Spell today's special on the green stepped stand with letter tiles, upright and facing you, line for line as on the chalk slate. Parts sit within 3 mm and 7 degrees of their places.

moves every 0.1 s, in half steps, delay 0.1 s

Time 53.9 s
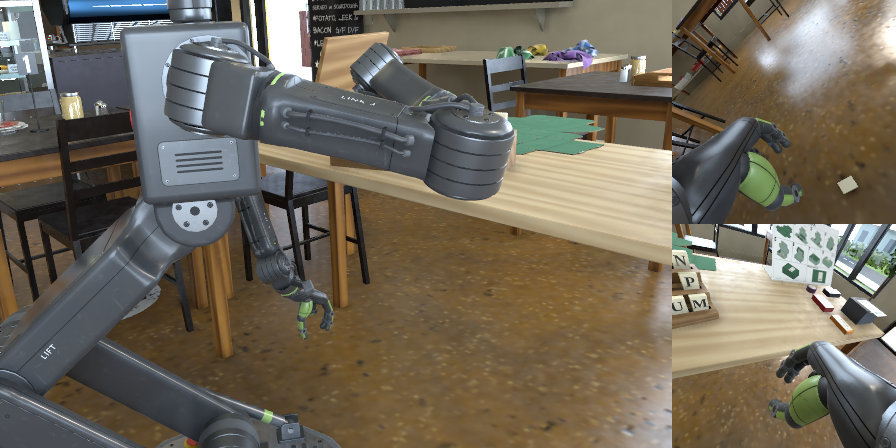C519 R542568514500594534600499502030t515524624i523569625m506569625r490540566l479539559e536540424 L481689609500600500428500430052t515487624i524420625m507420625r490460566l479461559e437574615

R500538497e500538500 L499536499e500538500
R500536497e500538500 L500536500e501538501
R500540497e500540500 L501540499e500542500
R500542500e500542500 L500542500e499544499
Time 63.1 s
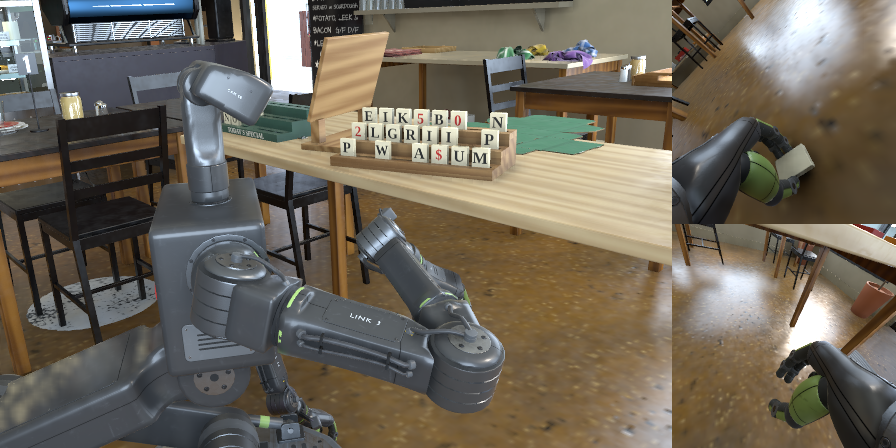C519 R542634514500594534600499502030t515524624i523569625m506569625r490540566l479539559e536607424 L480774607501600501429502430031t515477624i524431625m506432625r490459557l478459551e440656600

L500436500
L499432501
L499432501e491452546
L499454499
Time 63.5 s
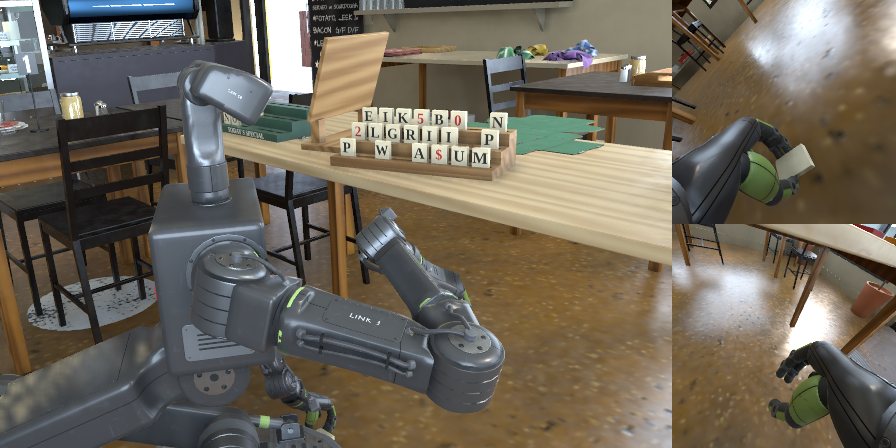C519 R542634514500594534600499502030t515524624i523569625m506569625r490540566l479539559e536607424 L480761607501600501428502430031t515477624i524431625m506431625r490457556l478459551e436647611

hold
hold
hold
hold
R501496499 L500494500
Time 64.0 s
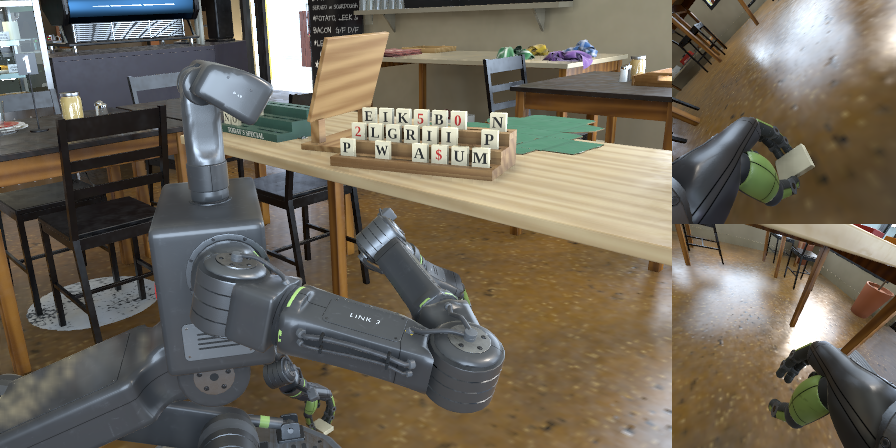C519 R542634514500594534600499502030t515524624i523569625m506569625r490540566l479539559e536607424 L480755607501600501428502430031t515477624i524431625m506431625r490457556l478459551e435642615

R501490499e500492500 L500490500e501492501
R501484499e500486500 L500484500501498501500e501486499
R500478500e500478500 L501476501e501480499
R500474500e500472500 L501470499500500500500e500472500
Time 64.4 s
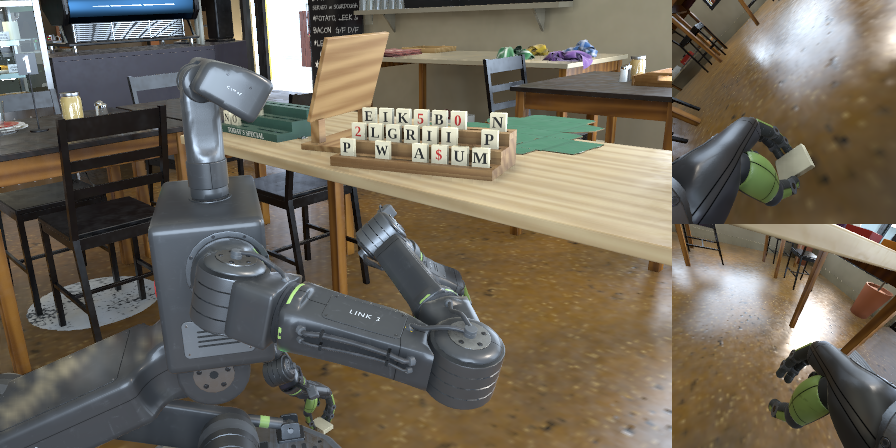C519 R542631514500594534600499502030t515524624i523569625m506569625r490540566l479539559e536605424 L480754607501600502429502430031t515477624i524431625m506431625r490457556l478459551e435641615

R501466499e500466500 L500466500e500466500
R500460497e500462500 L500460500e500462500
R500454497e500456500 L500452500e498456504
R501450499e501454501 L500448500e497454506
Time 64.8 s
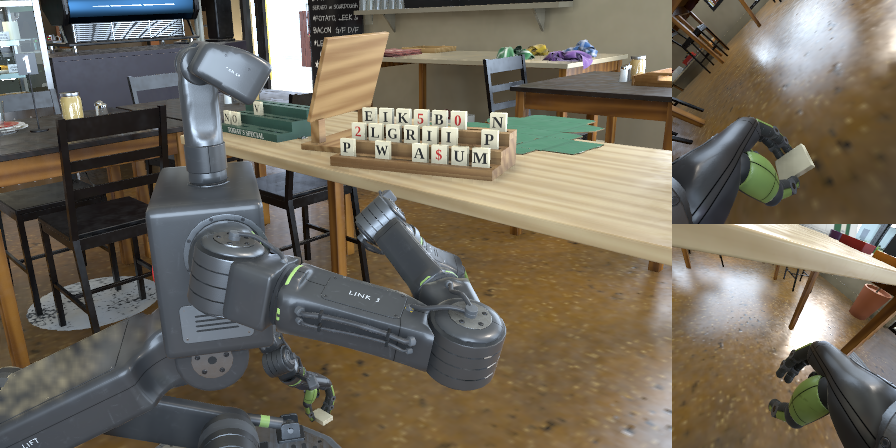C519 R542624514500594534600499502030t515524624i523569625m506569625r490540566l479539559e536597424 L480746607501600501429502430031t515477624i524431625m506431625r490457556l478459551e435633615

R501454499e501458501 L500452500e497456503
R500456500e501458501 L500456500e500458500
R500458500e500458500 L500458500e501460499
R501456499e500458500 L500456500e500458500
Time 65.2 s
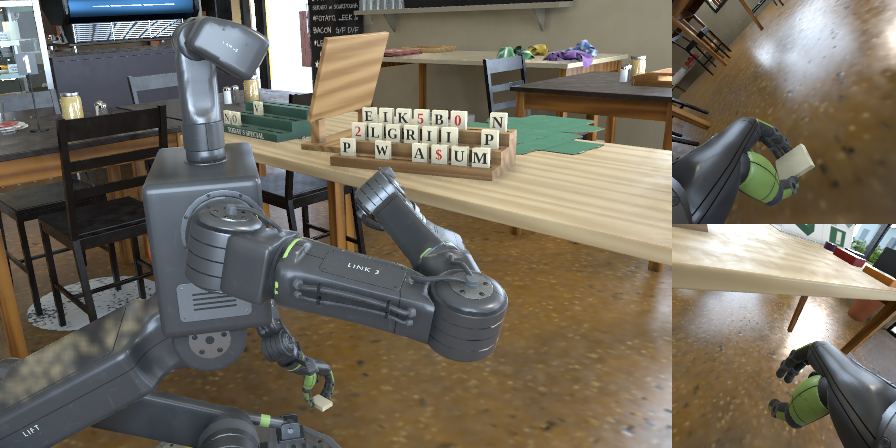C519 R542614514500594534600499502030t515524624i523569625m506569625r490540566l479539559e536588425 L480736607501600501429502430031t515477624i524431625m506431625r490457556l478459551e435623616

R500456497e500458500 L501456499e500458500
R500460497e499460499 L500460500e501460499
R501460499e499460499 L500460500e501460499
R501458499e500458500 L500456500e500458500
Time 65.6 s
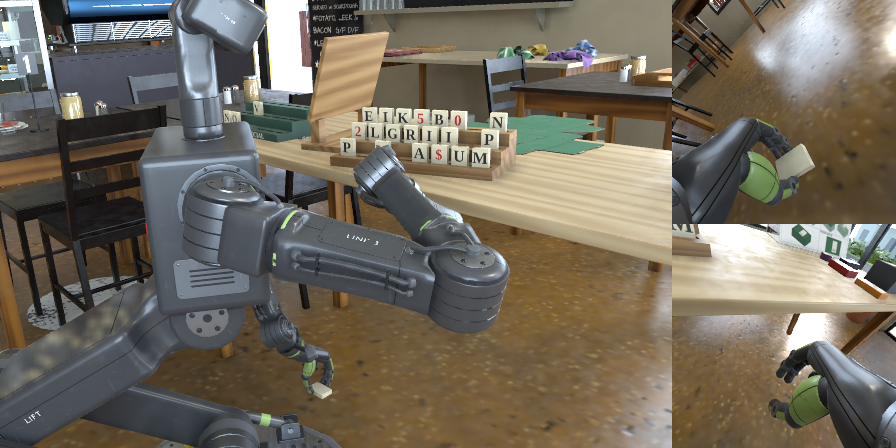C519 R542605514500594534600499502030t515524624i523569625m506569625r490540566l479539559e536578425 L480727607501600501429502430031t515477624i524431625m506431625r490457556l478459551e435614616

R501458499e500458500 L501456499e500458500
R501458499e500458500 L500456500e500458500
R500458497e500460500 L500458500e500460500
R499460499e500460500 L500458500e500460500
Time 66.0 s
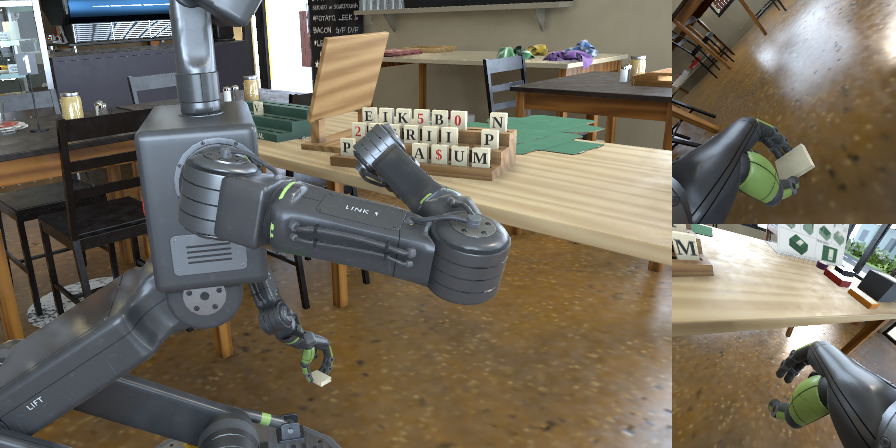C519 R542595514500594534600499502030t515524624i523569625m506569625r490540566l479539559e536569424 L480717607501600501429502430031t515477624i524431625m506431625r490457556l478459551e435605616

R500458500e500458500 L500456497e499458501
R501458499e500458500 L500456497e500458500
R501458499e500460500 L500458500e500460500
R500460497e500462500 L500460500e500462500
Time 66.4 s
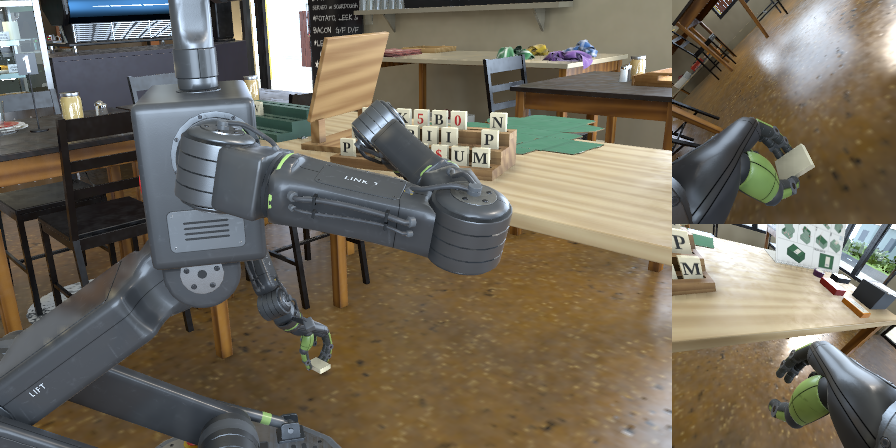C519 R542586514500594534600499502030t515524624i523569625m506569625r490540566l479539559e537560425 L480708607501600501429502430031t515477624i524431625m506431625r490457556l478459551e435596616

R500460497e500462500 L500460500e500462500
R500460497e500462500 L500460500e500462500
R501462499e500462500 L500460500e500462500
R500462500e500462500 L500460500e500462500
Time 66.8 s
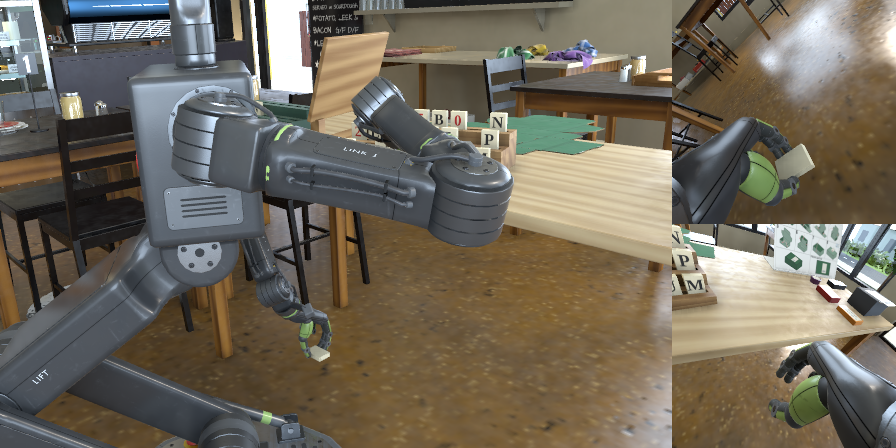C519 R542578514500594534600499502030t515524624i523569625m506569625r490540566l479539559e536552424 L480700607501600501429502430031t515477624i524431625m506431625r490457556l478459551e435587616

R500462500e500462500 L500460500e501462499
R500458497e500460500 L501458499e500460500
R500460497e500462500 L500460497e500462500
R500462497e500464500 L499462499e500464500
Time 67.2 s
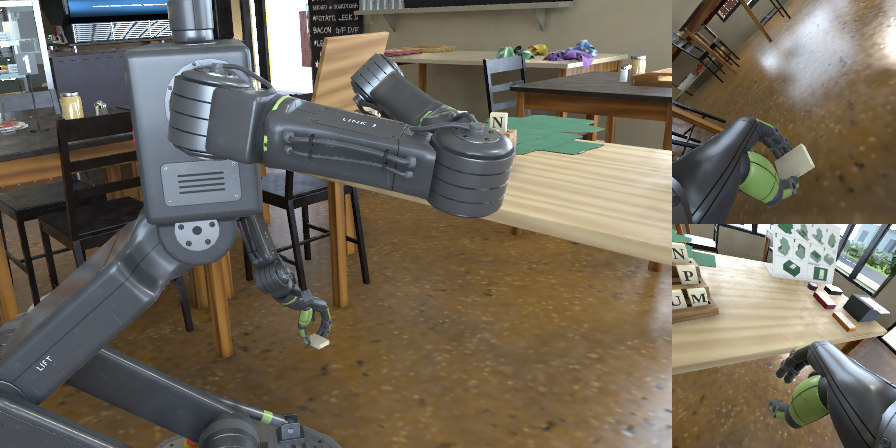C519 R542569514500594534600499502030t515524624i523569625m506569625r490540566l479539559e536543425 L480691607501600501429502430031t515477624i524431625m506431625r490457556l478459551e435579616

R500464497e500464500 L500462500e499464499
R500462497e500462500 L501460499e500462500
R499460499e500462500 L500460500e500462500
R500460500e500462500 L500460500e500462500
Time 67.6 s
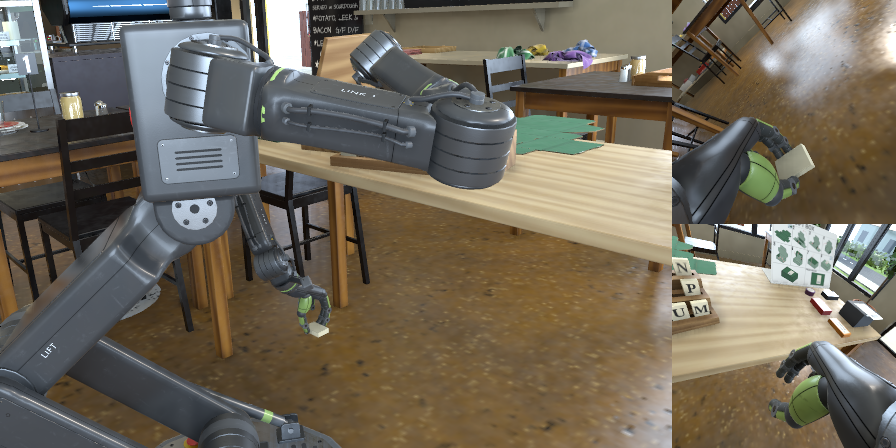C519 R542561514500594534600499502030t515524624i523569625m506569625r490540566l479539559e536535424 L480683607501600501429502430031t515477624i524431625m506431625r490457556l478459551e435571616

R501462499e500462500 L500460500e501462499
R500460497e500460500 L500458497e500460500
R500458497e500460500 L500458497e500460500
R499458499e500460500 L500458500e500460500
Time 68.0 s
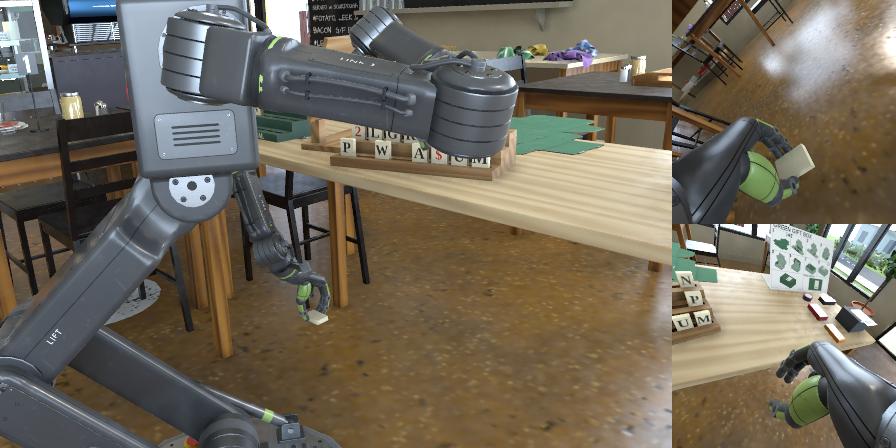C519 R542553514500594534600499502030t515524624i523569625m506569625r490540566l479539559e536526424 L480674607501600501429502430031t515477624i524431625m506431625r490457556l478459551e435562616

R499460499e500460500 L500458500e500460500
R500460497e500460500 L500458500e500460500
R500462497e499462499 L499462499e500462497
R500468497e499466499 L499468499e502466493
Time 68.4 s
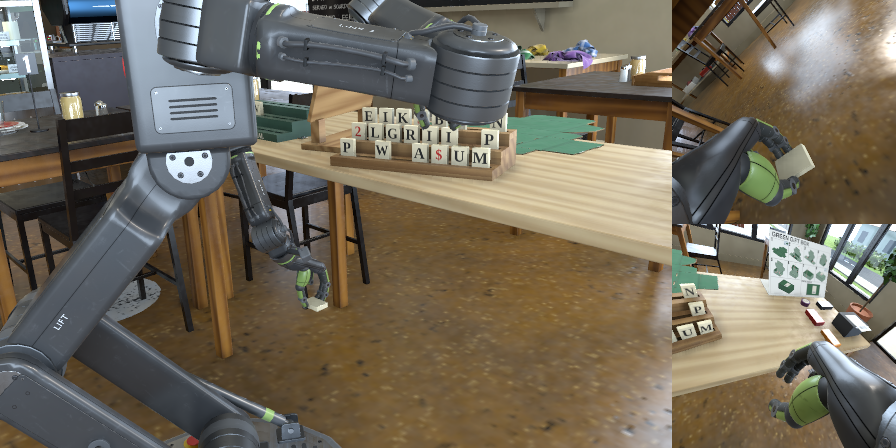C519 R542544514500594534600499502030t515524624i523569625m506569625r490540566l479539559e536517424 L480666607501600501429502430031t515477624i524431625m506431625r490457556l478459551e435553616

R499474499e499472499 L500474497m500508498e503474494
R499482499e500482500 L501480499e501482499
R499488499e500490500 L499488499e500490500
L499492499
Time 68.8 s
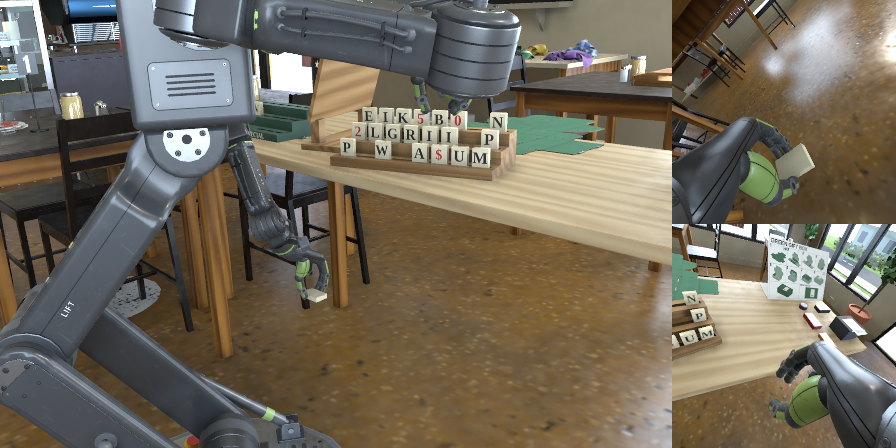C519 R542538514500594534600499502030t515524624i523569625m506569625r490540566l479539559e536511424 L481660607501600501429502430031t515477624i524431625m506431625r490457556l478459551e435547615

hold
hold
hold
B499501502
B497508509
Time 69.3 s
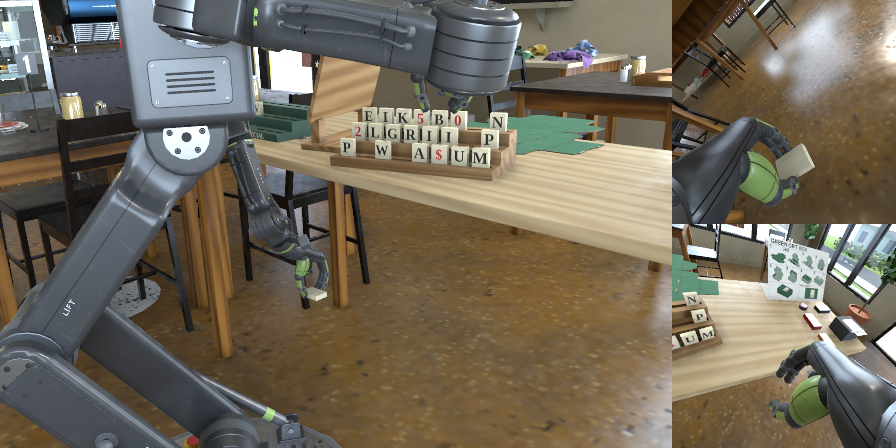C519 R542538514500594534600499502030t515524624i523569625m506569625r490540566l479539559e536511424 L480660607501600501429502430031t515477624i524431625m506431625r490457556l478459551e435547615

B492519521
B487531533
B482541544
B479548553
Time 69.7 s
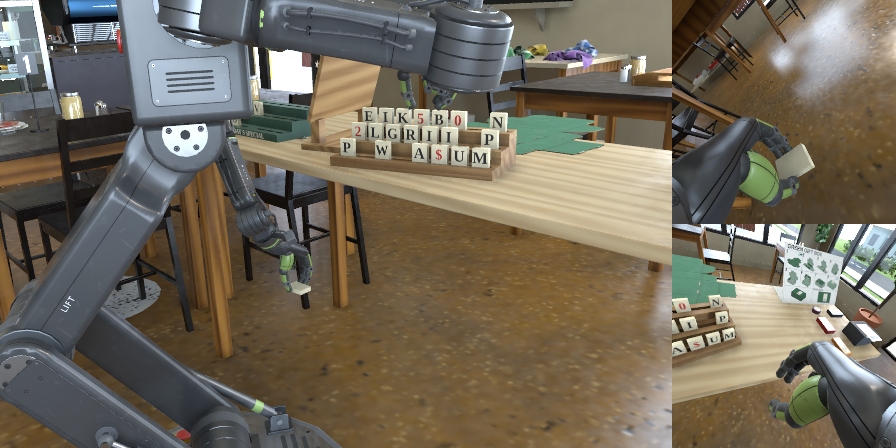C519 R535538529497594534600500510030t515524624i523569625m506569625r490540566l479539559e536511437 L467659618501600502434502425031t515477624i524431625m506431625r490457556l478459551e424547621

R496498501 B476552558
B475553560
B476552558
B478548553
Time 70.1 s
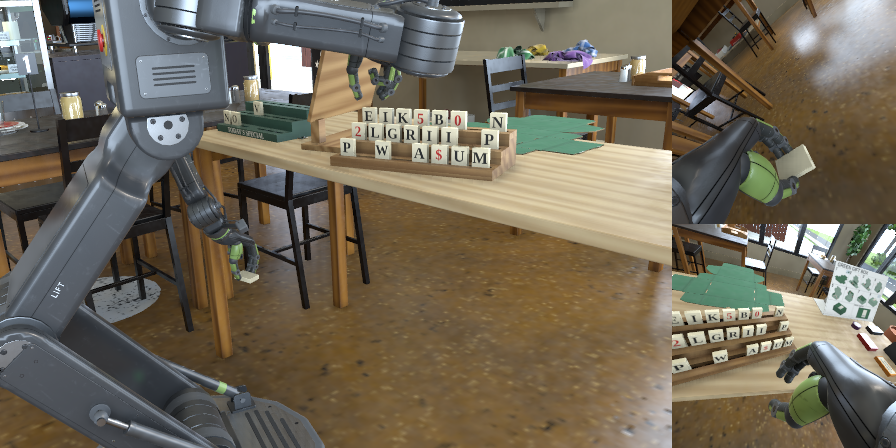C519 R512538566491594533596499527030t515524624i523569625m506569625r490540566l479539559e531511473 L430660641501600502449502414031t515477624i524431625m506431626r490457556l478459551e389547636

B481542546
B486533537
B491522526
B496511513
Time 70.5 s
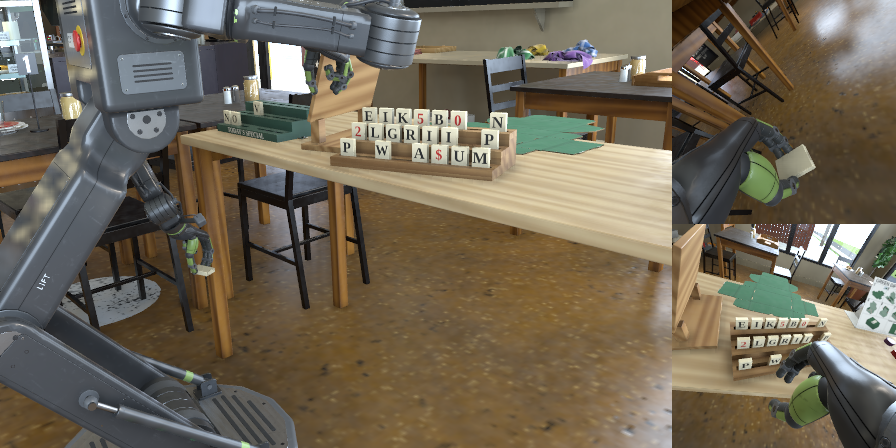C519 R492538590488594531592499540030t515524624i523569625m506569625r490540566l479539559e522511502 L400660653501600502460502408031t515477624i524431625m506431626r490457556l478459551e358547643

B500506504
B503510503
B506521508
Lt502482496i499510497m499510497 B508532514
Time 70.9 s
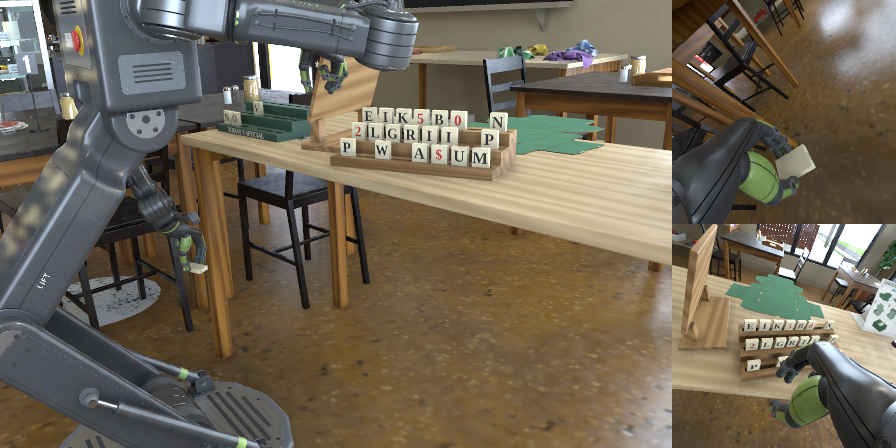C519 R490538594486594532591499541030t515524624i523569625m506569625r490540566l479539559e520511509 L396659656500600502462502407031t515477624i524431625m506431626r490457556l478459551e352547645

B510541517
B511548520
B512553522
B513555523
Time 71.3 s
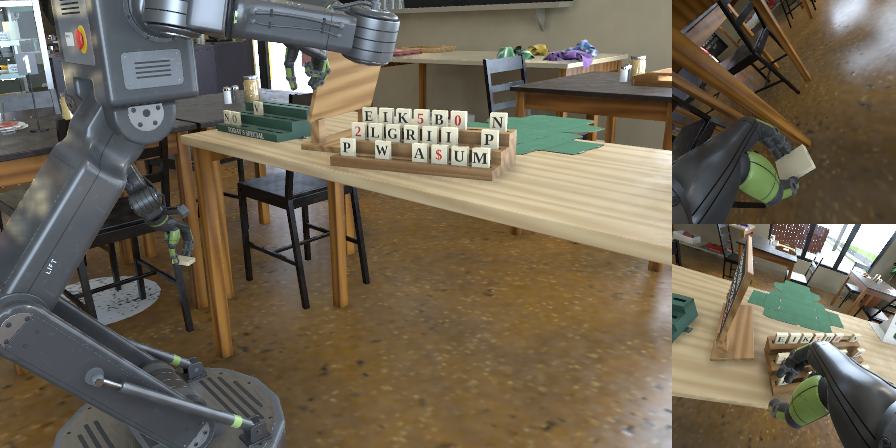C519 R479538618485594530588499547030t515524624i523569625m506569625r490540566l479539559e515511532 L383660675500600502467502406031t515478624i524432625m506432625r490457556l478459551e341547659

B514557524
B514557524
B513554523
B512549520
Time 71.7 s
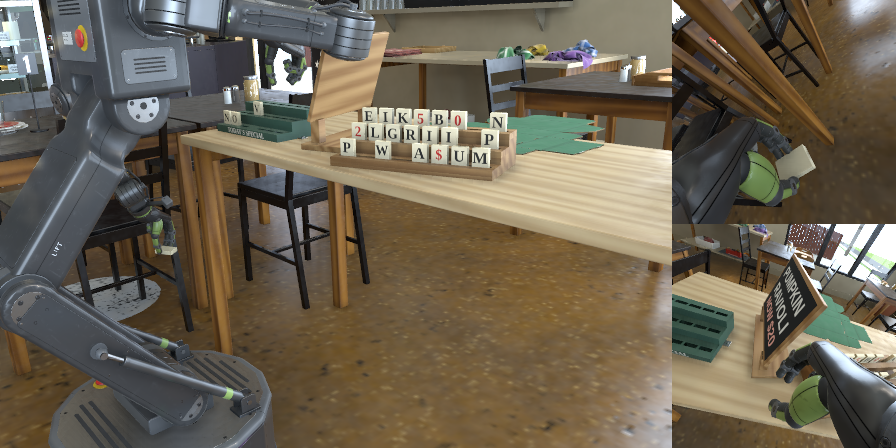C519 R465538648483594529585499553030t515524624i523569625m506569625r490540566l479539559e506511564 L364660697500600502474502403031t515478624i524432625m506432625r490457556l478459551e324547678

B510543518
B508535515
B506526511
B504516507
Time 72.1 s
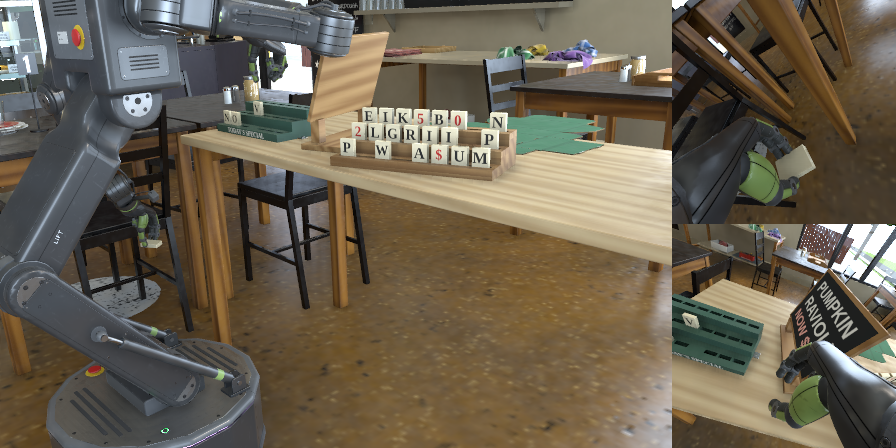C519 R452538668481594528582499557030t515524624i523569625m506569625r490540566l479539559e498511587 L350660712500600502479502402031t515478624i524432625m506432625r490457556l478459551e309547692

B502507503
hold
hold
hold
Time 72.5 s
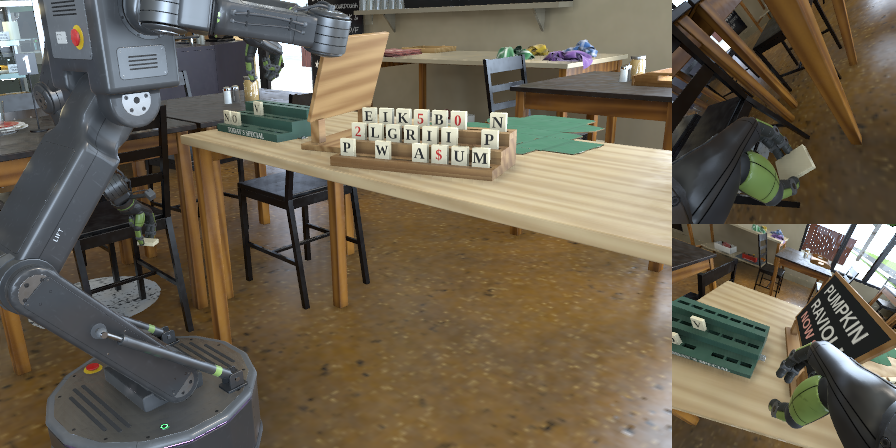C519 R451538671481594528582499558030t515524624i523569625m506569625r490540566l479539559e496511593 L348659714500600502480502402031t515478624i524432625m506432625r490457556l478459551e306547695

L499500501
hold
hold
hold
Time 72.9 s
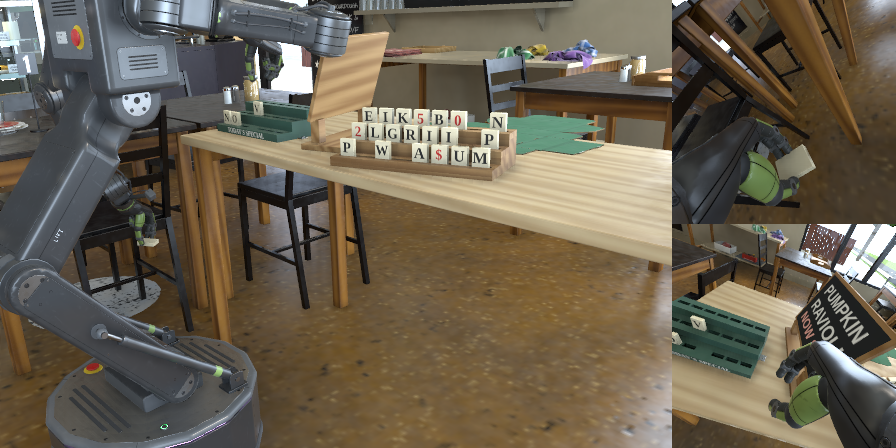C519 R450538671481594528582499558030t515524624i523569625m506569625r490540566l479539559e496511593 L347660714500600502480502402031t515478624i524432625m506432625r490457556l478459551e306547695

hold
L510474496492504500500
L521446494482508501500
L531422493473512500500
